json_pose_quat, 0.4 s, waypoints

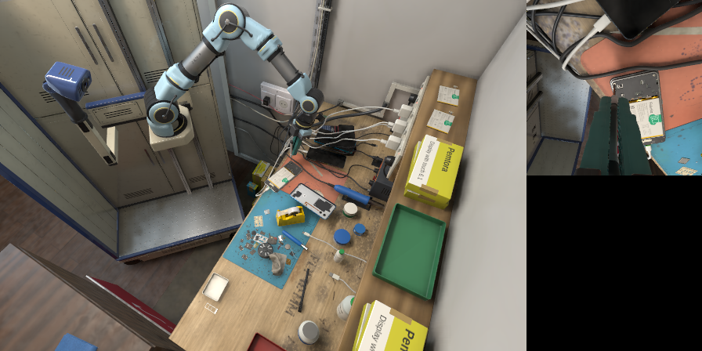R 621 -359 75, -22 -4 -97, 13 -99 1, 7. Camera 317 -1052 970, 14 56 -82, 96 -28 -3
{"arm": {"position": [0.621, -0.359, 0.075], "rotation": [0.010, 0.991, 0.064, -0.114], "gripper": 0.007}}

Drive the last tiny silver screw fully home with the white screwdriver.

{"arm": {"position": [0.621, -0.359, 0.076], "rotation": [0.015, 0.988, 0.107, -0.114], "gripper": 0.000}}
